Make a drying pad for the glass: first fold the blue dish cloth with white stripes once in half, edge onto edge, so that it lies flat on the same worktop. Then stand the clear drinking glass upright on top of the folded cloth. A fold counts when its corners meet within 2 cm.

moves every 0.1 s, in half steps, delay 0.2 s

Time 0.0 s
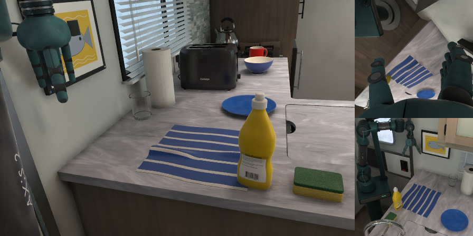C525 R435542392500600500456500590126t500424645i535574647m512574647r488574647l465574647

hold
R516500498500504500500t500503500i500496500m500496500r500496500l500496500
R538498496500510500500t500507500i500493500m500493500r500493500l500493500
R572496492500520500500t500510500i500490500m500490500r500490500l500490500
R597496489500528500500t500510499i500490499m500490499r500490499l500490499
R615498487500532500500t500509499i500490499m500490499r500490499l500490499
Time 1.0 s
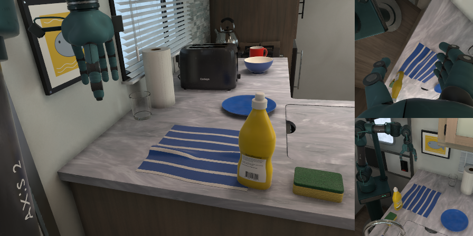C525 R464541389499600500483500599096t500439645i535554647m512554647r488554647l465554647

R622496486499534497500t500508500i500495500m500495500r500495500l500495500
R622496486498536499500t500509500i500497500m500497500r500497500l500497500
R622496486501536498500t500501500
R623496489501534498500t500510500i500494500m500494500r500494500l500494500
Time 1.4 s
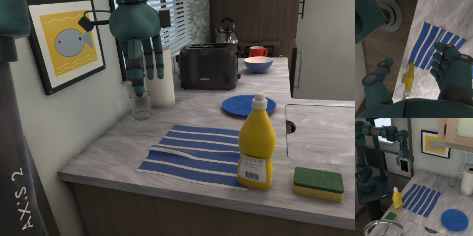C525 R491540386499600500510500600081t500447645i535546646m512546646r488546646l465546646

R623496489501534498500t500501500i500499500m500499500r500499500l500499500
R623498489498534499500t500504500
R621496488499534497500t500507500i500499500m500499500r500499500l500499500
R618498489501534498500t500503500i500501500m500501500r500501500l500501500
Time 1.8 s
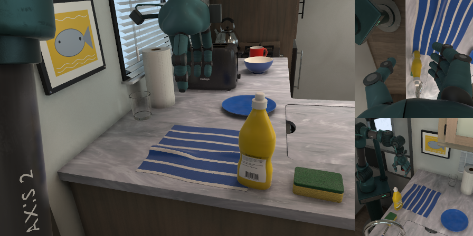C525 R512540384499600500529500596076t500450645i535544646m512544646r488544646l465544646

R617496488501532498500
R603498489500528500500
R576498492500522500500
R546500497501514498500
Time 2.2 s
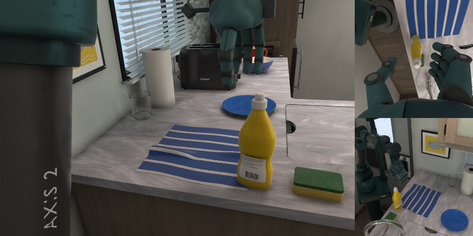C525 R535539381499600500549500587073t500453645i535544646m512544646r488544646l465544646

R522500500
hold
hold
R500504500
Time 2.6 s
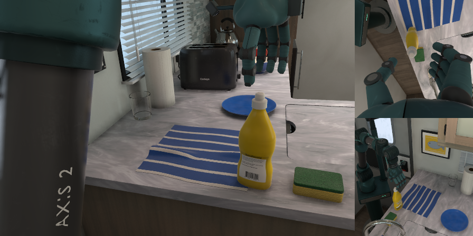C525 R541539381500600500555500584073t500453645i535545646m512545646r488545646l465545646

R501524498500498500500
R502548494
R501568492500496500500
R501576492
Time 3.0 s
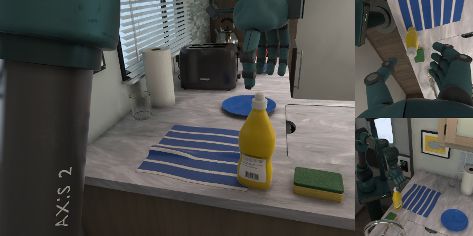C525 R541543380500600500554500584073t500453645i535545646m512545646r488545646l465545646

R502572494
R501566496
R501558498
R500548500
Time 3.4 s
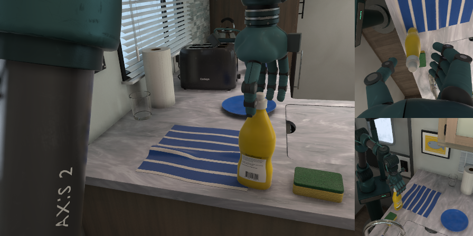C525 R542557379500600500553500585073t500453645i535545646m512545646r488545646l465545646

R500530500
hold
hold
Rt500501500i500498500m500498500r500498500l500498500
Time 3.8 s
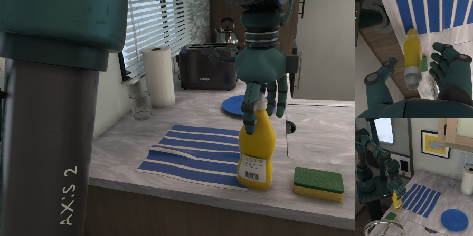C525 R541564379500600500553500585073t500453645i535545646m512545646r488545646l465545646

Rt500504500i500495500m500495500r500495500l500495500
Rt500508500i500491500m500491500r500491500l500491500
Rt500511500i500489500m500489500r500489500l500489500
Rt500511500i500488500m500488500r500488500l500488500
Rt500511499i500488500m500488500r500488500l500488500
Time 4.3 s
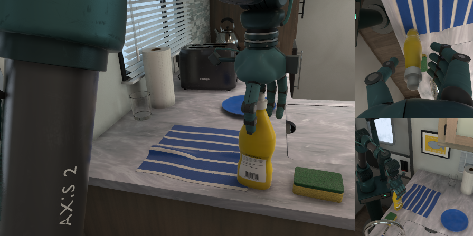C525 R541564379500600500553499585057t500460645i535535647m512535647r488535647l465535647

Rt500512499i500488500m500488500r500488500l500488500
Rt500512500i500488500m500488500r500488500l500488500
Rt500512500i500495500m500495500r500495500l500495500
Rt500510500i500495500m500495500l500495500
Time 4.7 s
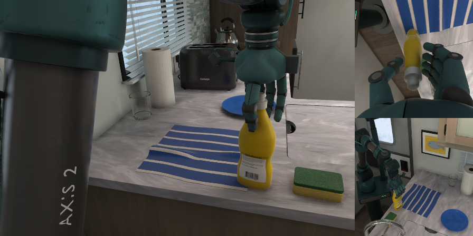C525 R541564379500600500553499585035t500470644i535523647m512523647r488523647l465523647

Rt500504498i500499499m500498499r500497499l500499499
Rt500509497i500497499m500495498r500493498l500497499
Rt500513494i500496498m500492497r500491497l500496498
Rt500513495
Rt500515495i500496499m500491498r500489497l500496499
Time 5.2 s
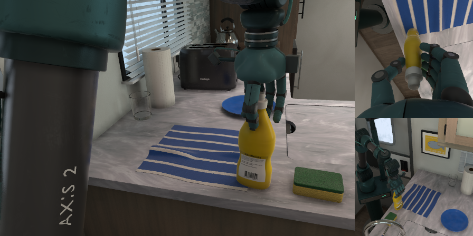C525 R541564379500600501553499585031t500474644i535518646m512522647r488523647l465518646

Rt500514496m500490498
hold
Rt500513496
hold
hold
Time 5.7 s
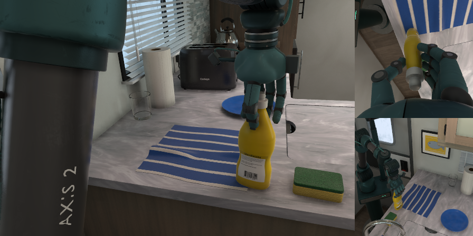C525 R541564379500600501553499585030t500475644i535514644m512522647r488523647l465514644

R505490498
R513480494
R524480488503500497500
R532488485506500496500
R531496482506500496500
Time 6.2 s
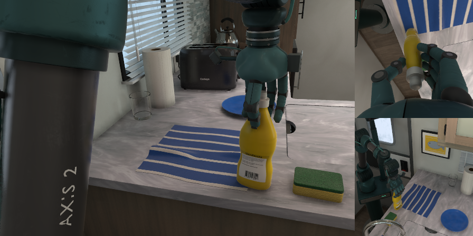C525 R543562378500600501553499585030t500475644i535514644m512522647r488523647l465514644

R524504488505500498500
R511510494
R505514498501500498500i500499500m500489496r500488497l500499500
R500510500
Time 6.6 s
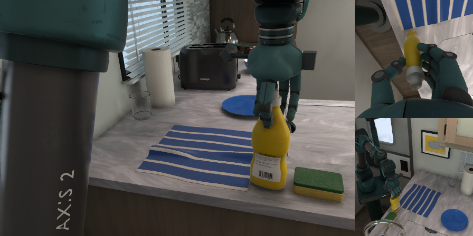C525 R548562376502600504553495585030t500475644i535514644m512522647r488523647l465514644

R500506500t500510497m500492497r500491497
R500504500t500504499i500501500m500497499r500497499l500501500
Rt500499500m500500501r500501500
Ri500502500m500501500l500502500
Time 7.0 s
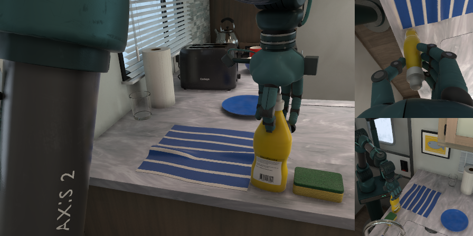C525 R549564376503600505553494585032t500474644i535514644m512523647r488524647l465514644

Rt500499500i500502500m500501500r500501500l500502500
Rt500499500i500502500m500501500r500501500l500502500
Rt500497500i500504500m500503500r500503500l500504500
Rt500492500i500510501m500508499r500506499l500510501
Rt500487500i500516501m500512499r500508499l500516501
Rt500487501i500517502m500511500r500510500l500517502
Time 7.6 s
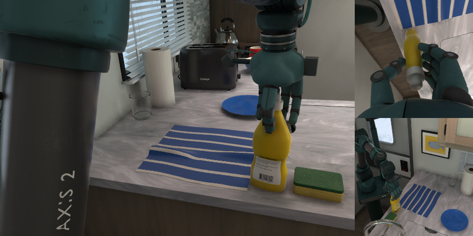C525 R549564375503600504553495585036t500472644i535517645m512526647r488527647l465517645

Ri500514501r500508500l500514501
Rt500495500
Rt500498500m500501500
hold
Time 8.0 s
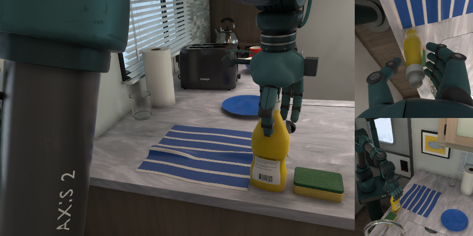C525 R549564375503600504553495585058t500461645i535535646m512537647r488536647l465535646

hold
hold
R500476500499500502500t500497500i500504500m500504499r500503500l500504500
R500448500497500503500t500493500i500507500m500507499r500507500l500507500
R500418500495500502500t500492500i500508500m500508500r500508500l500508500
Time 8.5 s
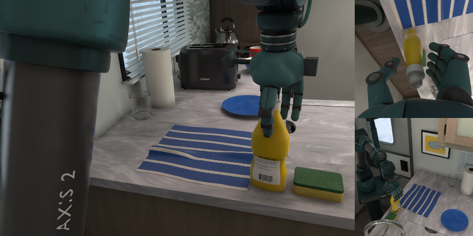C525 R549563376503600504553495585061t500459644i535538646m512538647r488538647l465538646

R500406500494500504500
R500414500t500496500
R503434503497500503500
R506464524
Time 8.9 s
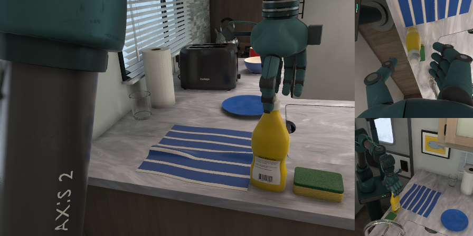C525 R549547375501600501553498585075t500453644i535545646m512546647r488546647l465545646

R510488551497500501500
R515500581
R520502601500498500500
R522506612500492500500
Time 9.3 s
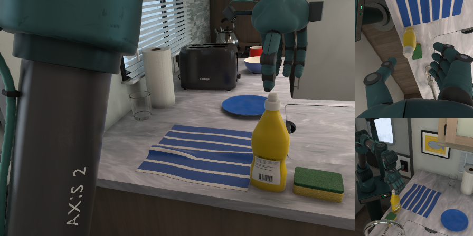C525 R551542386500600500553500585076t500452645i535546646m512546647r488546647l465546646

R518512606500484500500
R510520577500472500500
R504524545500464500500
R499526523500458500500
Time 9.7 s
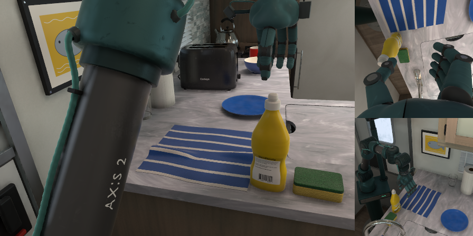C525 R554544404500600500541501591076t500452645i535546646m512546647r488546647l465546646

R497526518500458500500
R496526516501458498500
R496528516501458498500
R495526517501458498500
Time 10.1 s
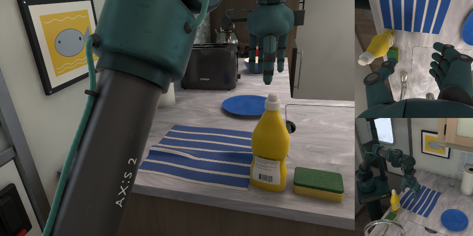C525 R553549408499600500517500599076t500452645i535546646m512546647r488546647l465546646

R495526517500458500500
R497526518500458500500
R498526516500458500500
R497526518500458500500
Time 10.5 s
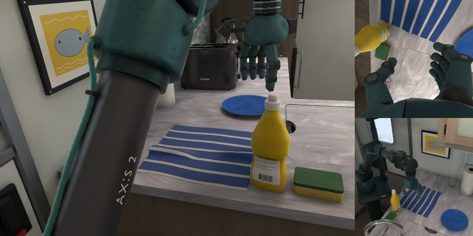C525 R553554411500600500489500599076t500452645i535546646m512546647r488546647l465546646

R498526516500458500500
R495526517500458500500
R495526517500460500500
R495526517500460500500
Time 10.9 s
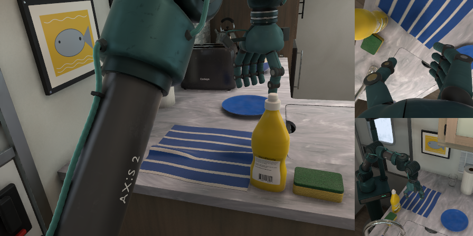C525 R552560415500600500458500591076t500452645i535546646m512546647r488546647l465546646

R498526516500458500500
R498526516500458500500
R497526518500458500500
R495526517500458500500
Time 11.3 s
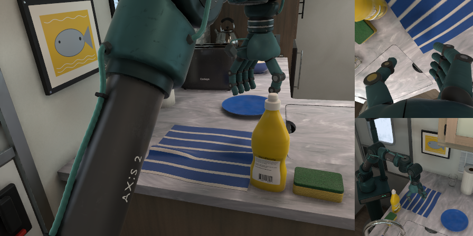C525 R551565418500600499434500575076t500452645i535546646m512546647r488546647l465546646

R495524517502458501500
R496526516500458500500
R498526516500458500500
R497528518500458500500
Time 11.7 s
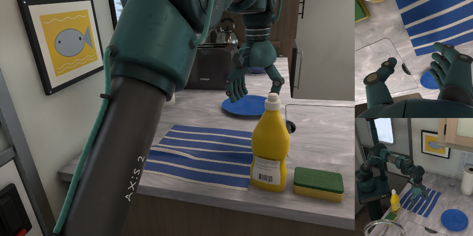C525 R551569421500600500418500557076t500452645i535546646m512546647r488546647l465546646

R497526518500460500500
R495526517500458500500
R495526517500458500500
R498526516502458501500
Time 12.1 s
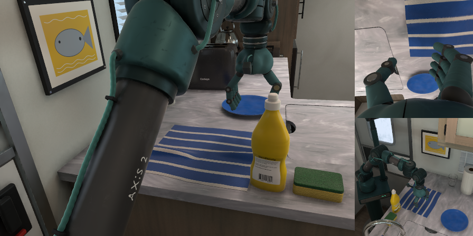C525 R550574424500600499405500532076t500452645i535546646m512546647r488546647l465546646

R497526518502458501500
R498526516500458500500
R497526518500458500500
R497526518501458498500
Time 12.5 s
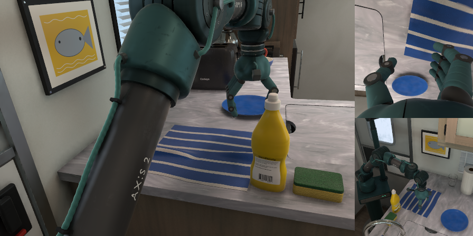C525 R549580428500600500400500500076t500452645i535546646m512546647r488546647l465546646

R497524518501460498500
R495524517500460500500
R496524516500462500500
R497520512500468500500
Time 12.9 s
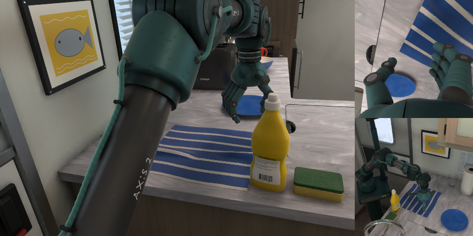C525 R549585432500600500404500473076t500452645i535546646m512546647r488546647l465546646

R499514508500478500500
R500508504500488500500
hold
hold
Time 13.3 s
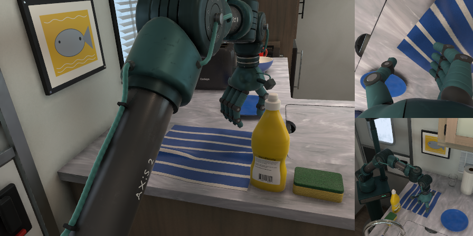C525 R548587433500600500408500460076t500452645i535546646m512546647r488546647l465546646

hold
R501516498499502502500
R499532497
R500548496499504502500
R497550497499504502500
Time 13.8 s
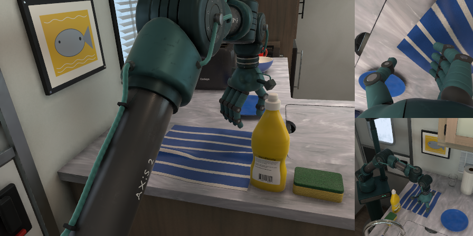C525 R548590433499600499408499461076t500452645i535546646m512546647r488546647l465546646

R500548496499504504500
R499540497
R499530497499502502500
R498524499
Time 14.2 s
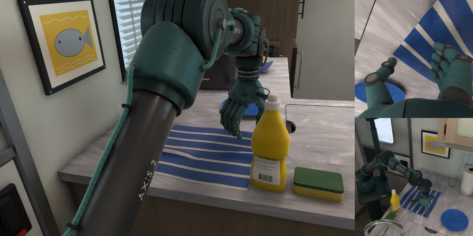C525 R548599432498600499407497463076t500452645i535546646m512546647r488546647l465546646

R500516500
R500512500
hold
R500508500499500502500
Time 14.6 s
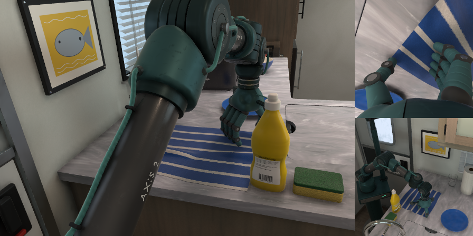C525 R548602432498600499407498463075t500453644i535546646m512546647r488546647l465546646

hold
Rt500499500
Rt500498500
R498508499t500501500i500498500m500497500r500497500l500498500
R496508499t500507500i500497500m500498500l500497500
R494508498t500514499i500494500m500495500r500495500l500494500
R493508497499500504500t500523498i500491500m500492500r500492500l500491500
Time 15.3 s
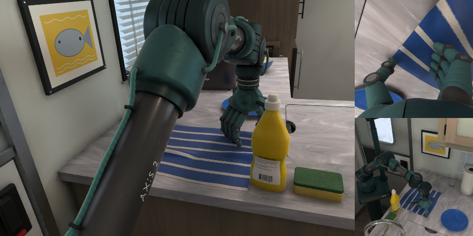C525 R548602432498600499407498463074t500453644i535545646m512545647r488545647l465545646

R491508496t500524497i500490500m500491500r500491500l500490500
R491508496t500522496i500490499m500489499r500490499l500490499
R493508497t500517497i500490499m500489499r500489499l500490499
R494506498t500508499i500492499m500491499l500492499
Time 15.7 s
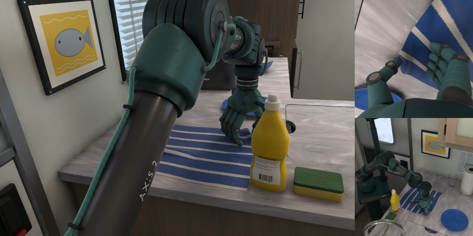C525 R547602432498600499407497463049t500470643i535536646m512538647r488537647l465536646

R495506496499500502500t500502500i500495500l500495500
R495504496499500502500t500494503i500500501m500499501r500500501l500500501
R495504496t500490503i500502501r500501501l500502501
R493504497t500488503i500503501r500502501l500503501
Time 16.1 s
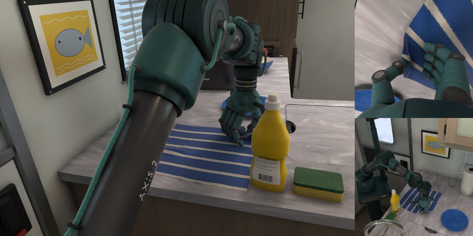C525 R545603431496600499407496463030t500480641i535527645m512529646r488528646l465527645

R493506497499500502500t500491503i500499501m500498501r500498501l500499501
R494506498t500491503m500497500r500498500
R494506498t500497502i500497500r500497500l500497500
R493508497499500504500t500500501
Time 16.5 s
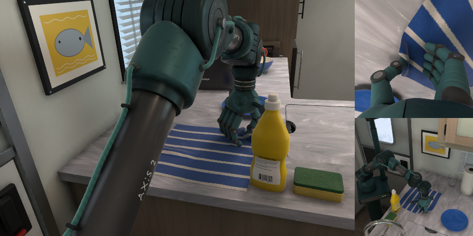C525 R544602431496600499407495463036t500475643i535529647m512529647r488529647l465529647

R493508497t500509498i500496499m500496499r500495499l500496499
R493508497t500518495i500493498m500493498r500493498l500493498
R493508497499500504500t500516496m500494499
R493506497499500504500t500515496i500493499m500493499r500494499l500493499
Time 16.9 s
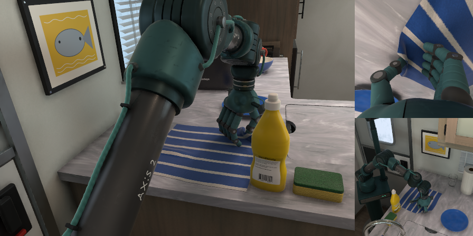C525 R543602430495600498407495463031t500476643i535525646m512525646r488525646l465525646

R495504496499500504500t500512496i500494499m500493499r500494499l500494499
R494502498499500504500i500494499m500493499r500494499l500494499
R495502496498500506500t500508497i500494499m500494499r500494499l500494499
R494502498t500506499i500495500m500495500r500495500l500495500
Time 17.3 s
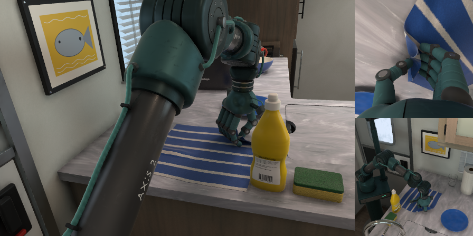C525 R542603430493600497407493463007t500492638i535517644m512517645r488518645l465517645

R494502498499500504500i500496500m500496500r500495500l500496500
Rt500504500i500496500m500496500r500496500l500496500
Rm500496500r500496500l500496500
R500502500t500503500
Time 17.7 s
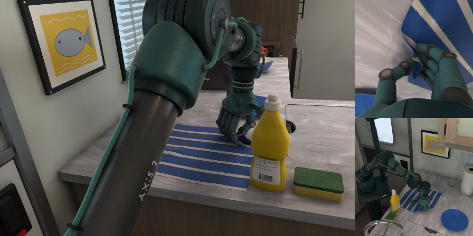C525 R541603429490599496407489464000t500497638i535511644m512512644r488512644l465511644

Rt500505498i500497500m500495499r500495499l500497500
Rt500507498i500497500r500494499l500497500
R500502500t500507497m500494498
R500498500t500507497i500497499r500493498l500498499
R499494502502500494500t500508497m500493498l500498499
R497488501507500483500i500498500
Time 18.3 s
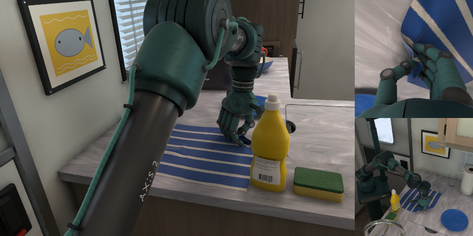C525 R541603429490599496407489464000t500498639i535507644m512511645r488512646l465506644

R493476502508504480500r500492498
R490464503503512486500t500508496i500499500m500492498l500499500
R486456507500520496500i500498500r500491497l500498500
R479448509498528499500t500509496r500491497
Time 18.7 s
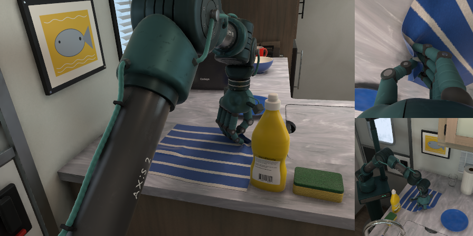C525 R540600429499600500406499465000t500498639i535505644m512512646r488512646l465505643

R476450512501534498500m500492497
R473458513500536500500i500499500m500491497r500490497l500499500
R473472513500534500500t500509495i500499500l500499500
R476478512500534500500t500510495l500498500
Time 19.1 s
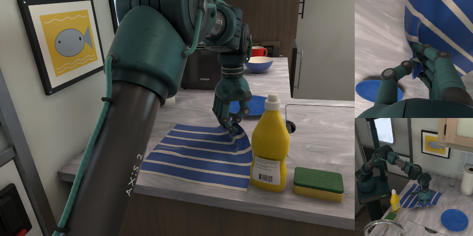C525 R536590431500600500401500484000t500499640i535503644m512511646r488512647l465504643

R473480513500534500500i500499500m500490497r500489496
R473478513500534500500
R473480513500534500500i500499500
R473480513500534500500i500499500l500499500
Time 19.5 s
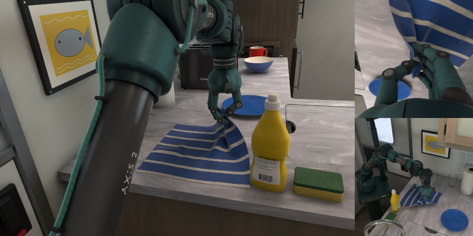C525 R530585434500600500400500509000t500499640i535502644m512511647r488512647l465502644

R473484515500534500500m500489496
R470486516500534500500i500499500
R468492515499534502500t500511495
R464494516500534500500r500488496
